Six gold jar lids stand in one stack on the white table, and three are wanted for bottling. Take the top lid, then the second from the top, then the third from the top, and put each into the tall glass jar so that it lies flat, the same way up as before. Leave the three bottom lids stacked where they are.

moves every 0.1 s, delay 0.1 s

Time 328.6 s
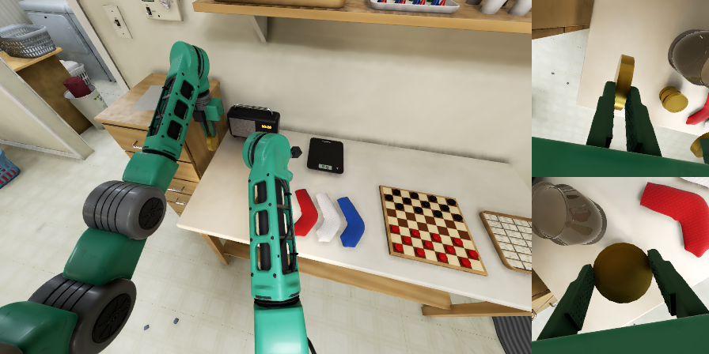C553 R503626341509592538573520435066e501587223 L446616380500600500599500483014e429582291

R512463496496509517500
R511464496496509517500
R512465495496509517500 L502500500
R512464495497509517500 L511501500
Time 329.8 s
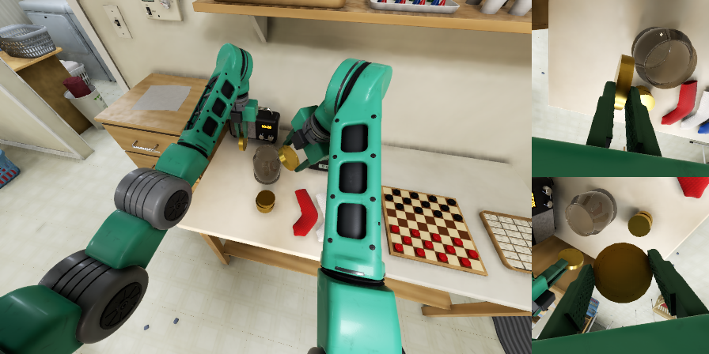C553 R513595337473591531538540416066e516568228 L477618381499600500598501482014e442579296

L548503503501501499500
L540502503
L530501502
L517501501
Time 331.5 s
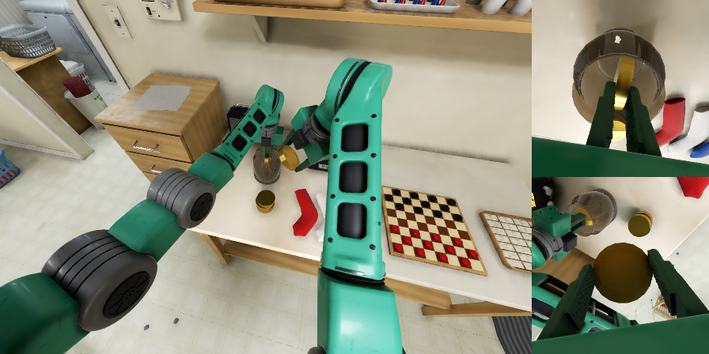C553 R513595337473591531538540416066e516568229 L497647382500600500598500481014e453584299

L507531500
L504522500
L502513500500500500510
L501505500500500500506
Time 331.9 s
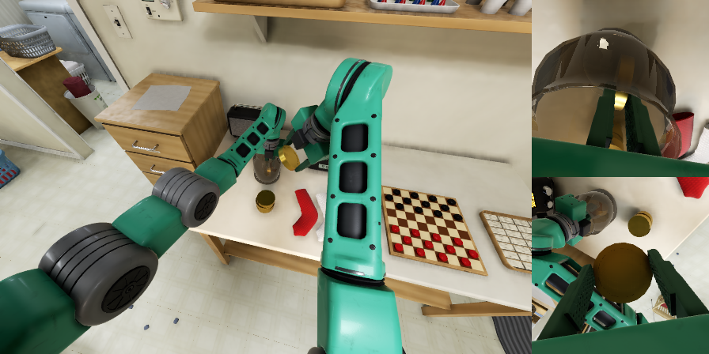C553 R513595337473591531538540416066e516568229 L500659381500600500598500481014e455584299

hold
L500501500
hold
hold
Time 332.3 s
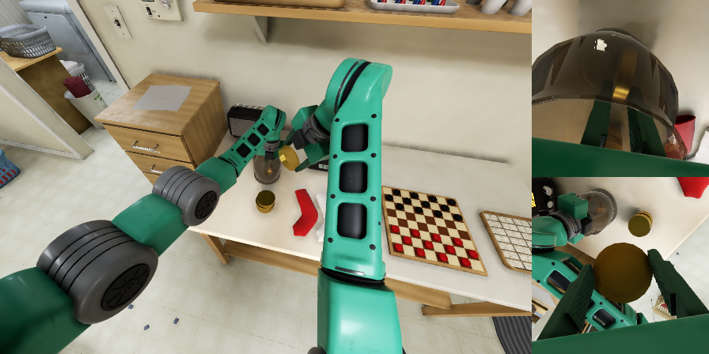C553 R513595337473591531538540416066e516568229 L500661382500600500598500481020e455583300

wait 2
L499500500
L497499500
L493499501
L490499502
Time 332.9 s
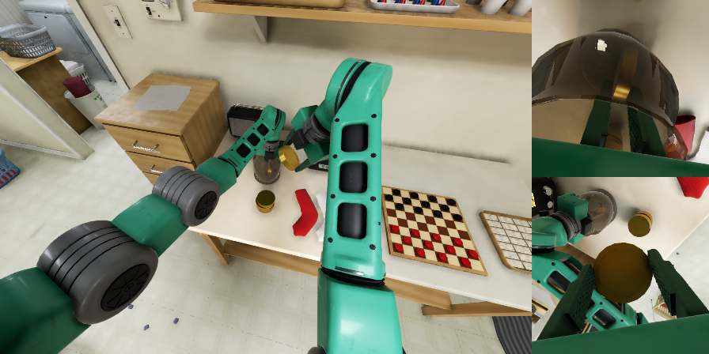C553 R513595337473591531538540416066e516568229 L500661382500600500598500481020e455583300

L488499502
L488499502
L490500502
L494500501
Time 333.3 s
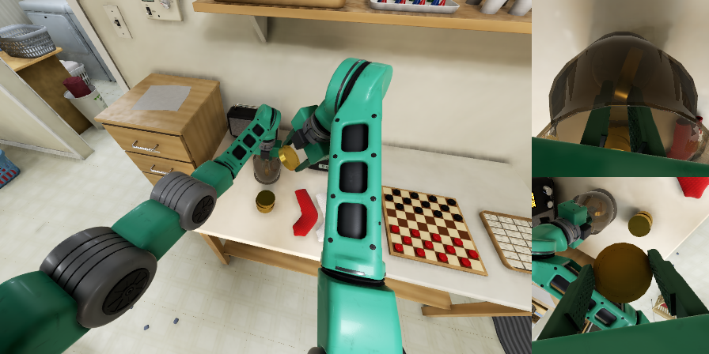C553 R513595337473591531538540416066e516568229 L495660382500600500598500481020e452587299

L497497501
L499495500
L501487500
L502478500
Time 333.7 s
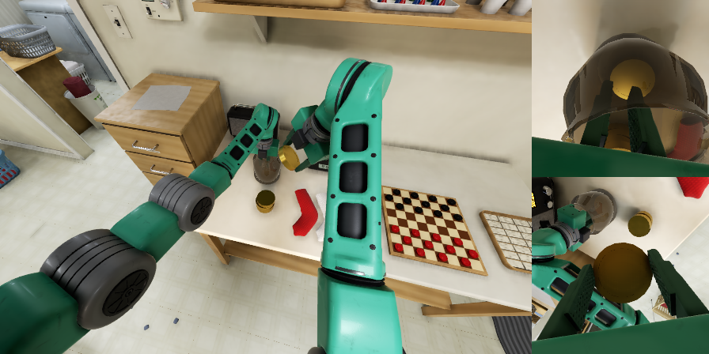C553 R513595337473591531538540416066e516568229 L494659383500600500598500481020e451588299

L504465500
L504457499
L505452499
L505452498
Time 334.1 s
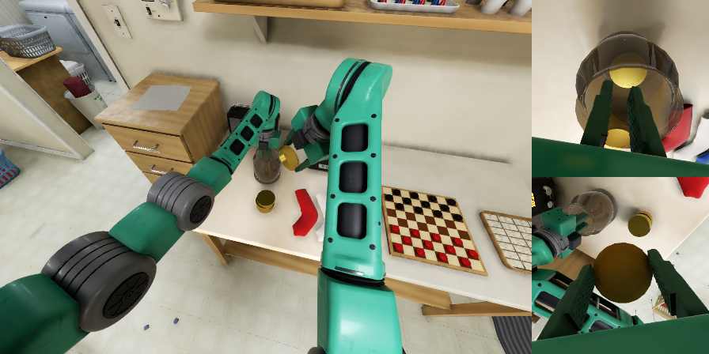C553 R513595337473591531538540416066e516568229 L495647383500600500598500481020e452585298

L504456499
L503465499
L501479499
hold
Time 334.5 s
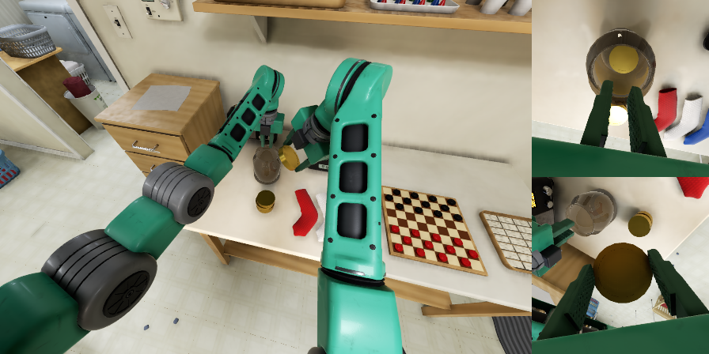C553 R513595337473591531538540416066e516568228 L496629382500600500598500481020e453578299

hold
L500500500
hold
R499500500 L500493500
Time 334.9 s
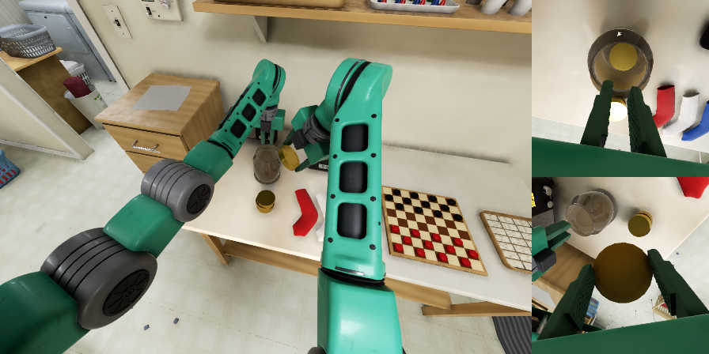C553 R513595337473591531538540416066e516568229 L497627382500600500598500481020e453577299

L500481499
R498500501 L500472494501499497512
R497500502 L500471485503497492500
R496501500 L499475475503496489500
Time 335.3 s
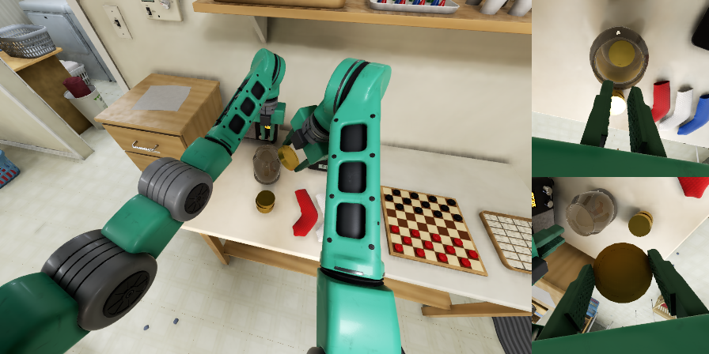C553 R512595337473591531538540416066e516568228 L497619381503600501598498482020e453576299

R496501500500499500500 L500476468504495486500
R497500501 L501475464504494484500
R496500501 L500476461504494483500
R496501500 L500476461505494483500
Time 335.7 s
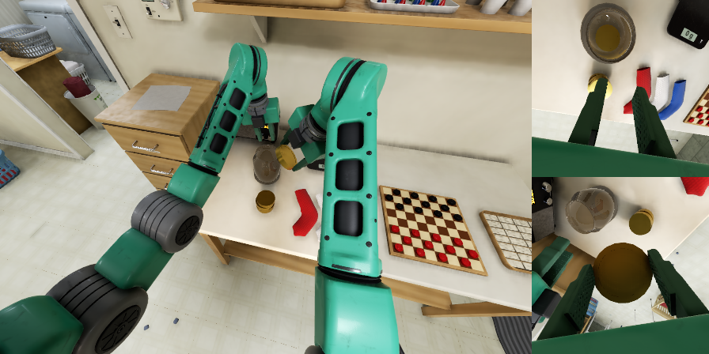C553 R511595338473591531539540417066e516567229 L497609368522597509597479489032e446589289

R496500501501500500500 L500475462505494483500
R497499501 L500474462504494483500
R496500501500499500500 L499474463504494483500
R496500501 L499474462504493482500
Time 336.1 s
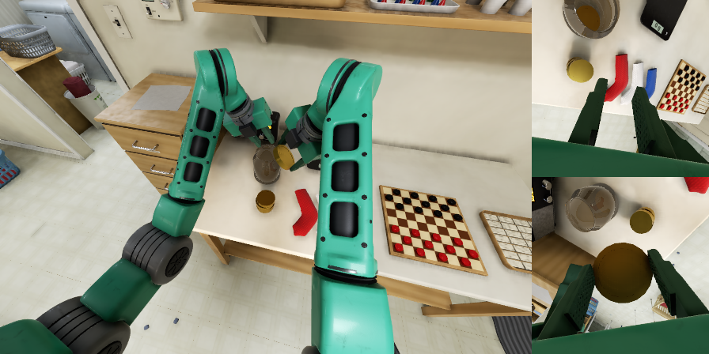C553 R509595338473591531539540417066e515568229 L496598353543588519590457494032e439603277

R497500501 L499474462505494482500
R498500501 L500475463505494483500
L506482469504494484500
L512491477503495486500
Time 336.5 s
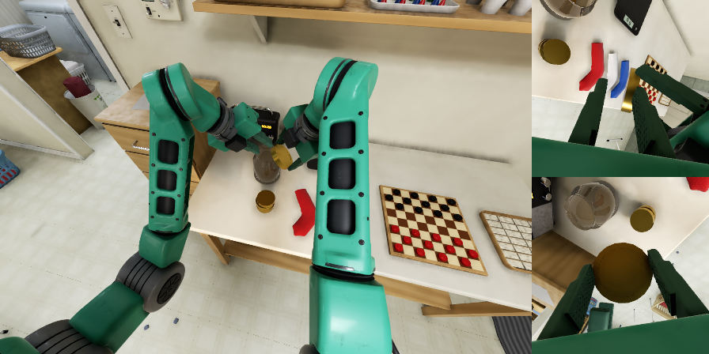C553 R508595338472591531539540417066e514567229 L496588338561574530578437498032e433614267

L518505490502497491500
L520514502
L517515507
L510509505
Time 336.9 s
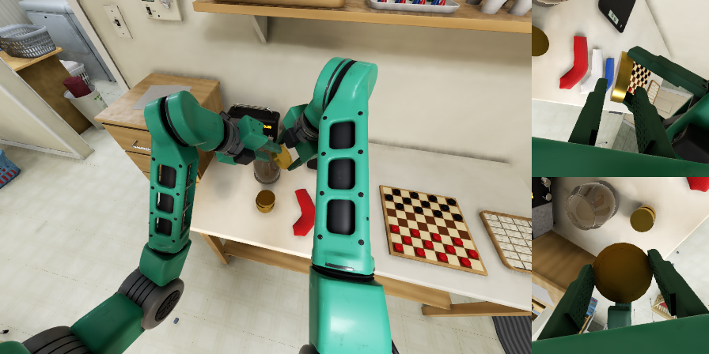C553 R508595338473591531539540417066e514567229 L503590335567566534571429499032e432621260

L504504502
Re500499500 L501502501e502503503
hold
L500500500500500500468
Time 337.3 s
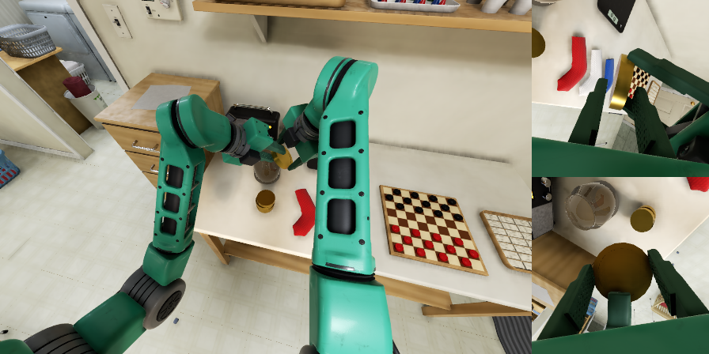C553 R508595338472591531539540417066e514566229 L505591336567566534571429499032e433621260

hold
hold
hold
hold
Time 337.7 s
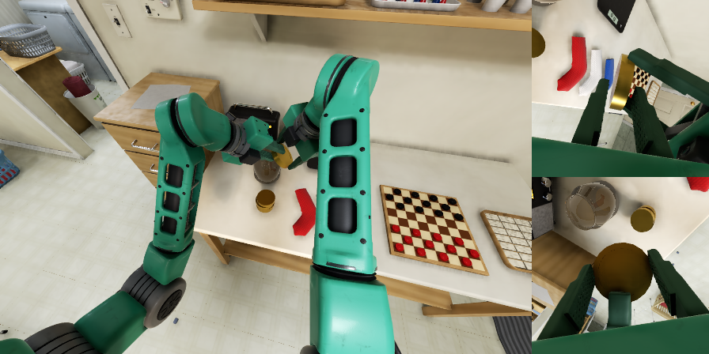C553 R508594338472591531539540417066e514566229 L505591336567566534571429499025e433621261

hold
hold
hold
hold
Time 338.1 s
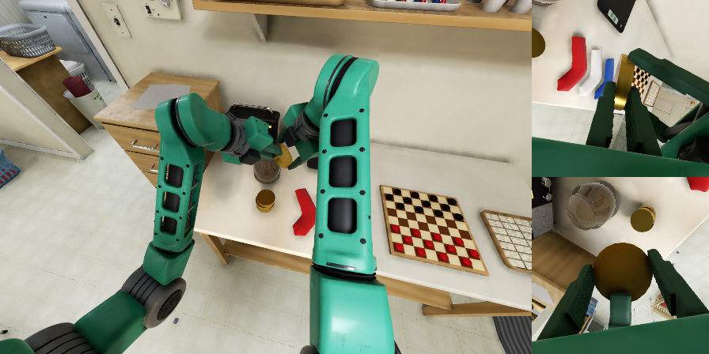C553 R508594338472591531539540417066e514566229 L505591336567566534571429499014e433621261

hold
R500500500500500500519
hold
hold
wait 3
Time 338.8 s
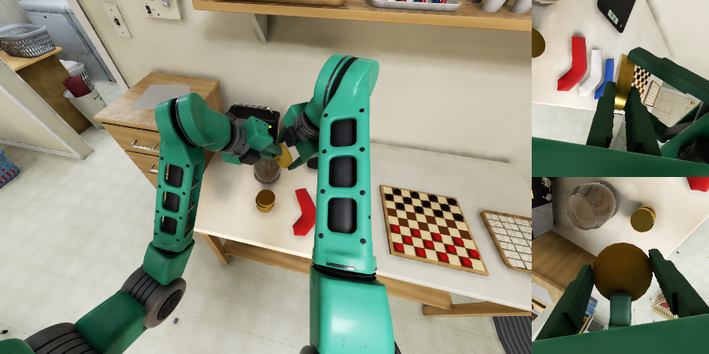C553 R508594338472591531539540417069e514566229 L505591336567566534571429499014e433621261

hold
hold
R503497500500500500507 L497498499
R508492500 L493496497
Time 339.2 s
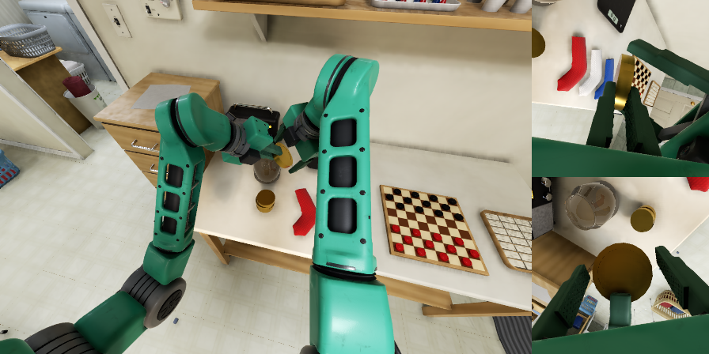C553 R508594338472591531539540417085e514566229 L505591336567566534571429499014e433621261

R509496500501498497500 L485497502499501503500
R505509501502496493500 L474502512497503508500
R498523502502494488500 L465508522496505512500
R493530503503492486500 L461513529495505515500
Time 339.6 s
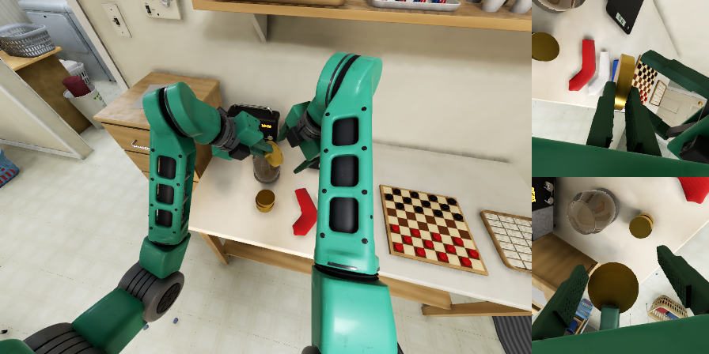C553 R510595338477592532545539419092e515565229 L497591338563571531575434499014e432619263

R490534503503492485500 L461516532495506517500
R490535503503492485500 L460516533494506518500
R490535503503492485500e484520493 L460515533495506517500e498480512
R490535504503492485500 L459515533495506517500
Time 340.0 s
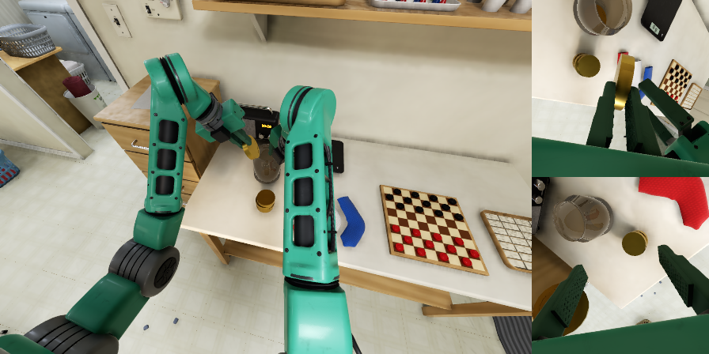C553 R507609340493594534561531427092e509574228 L481597351547586520588453497014e431609272

R490535503503492486500 L460516533495506518500
R490535504503492486500 L460515533494506518500
R490534503504492485500 L459514533495506517500
R489534504504492485500 L458513534495506518500
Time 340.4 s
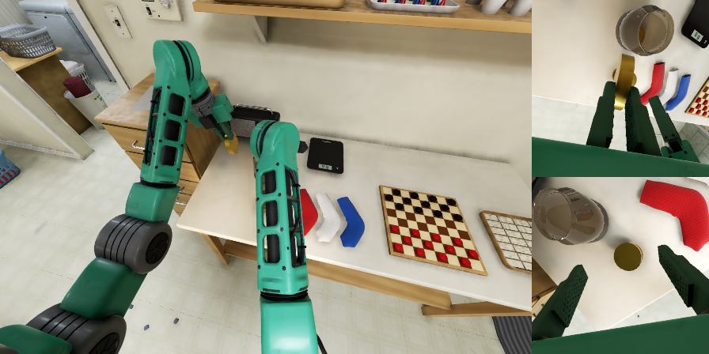C553 R503624341508592537574520436092e503583225 L465604364527596509596474492014e429596280

R489534504504492485500 L459515533496506518500
R490533504503493485500 L462517531496506516500
R491531503503493487500 L470519525497504513500
R492525503502494490500 L482520515499502508500
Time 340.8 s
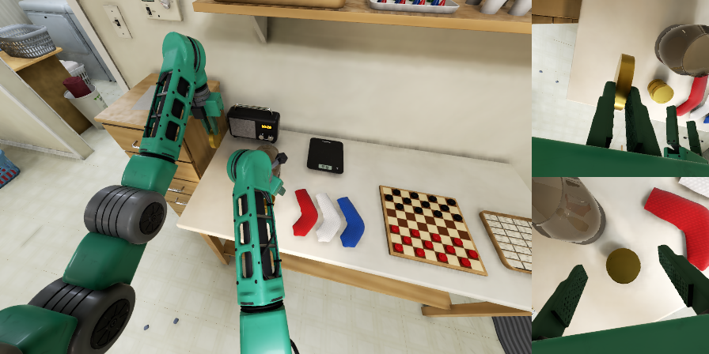C553 R499638342522587543583506445092e497591222 L449611377505600500599495485014e429583290

R496516502502496493500 L494517506
R497507500 Le500484493
hold
L501500501
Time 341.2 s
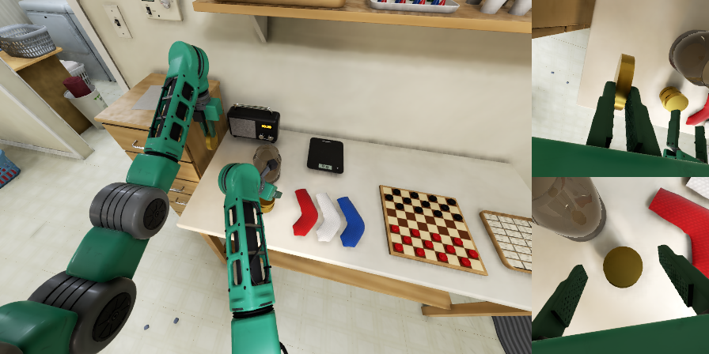C553 R497644343527584546586500449092e494594221 L446616380500600500599500484014e429585292

hold
R501502500
R501509502
R501519504
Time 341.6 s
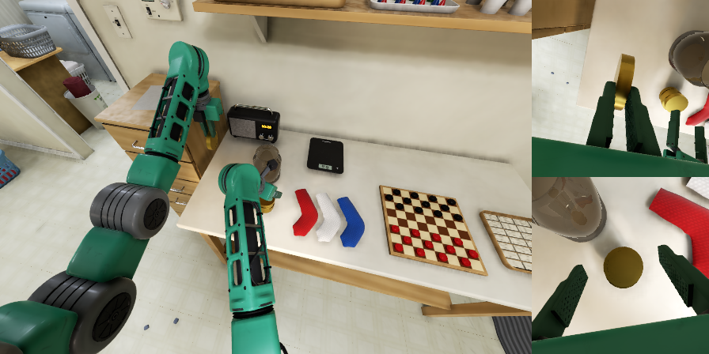C553 R497644343527584546586500449092e494594220 L446616380500600500599500484014e429585292

R501527505
R501531505
R500527504
R500522503
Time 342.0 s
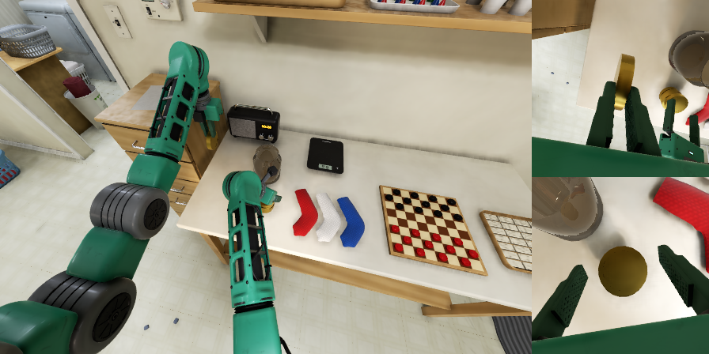C553 R497655345527584546586500449092e494594222 L446616380500600500599500484014e429585292

R500515501
R500511500
hold
hold
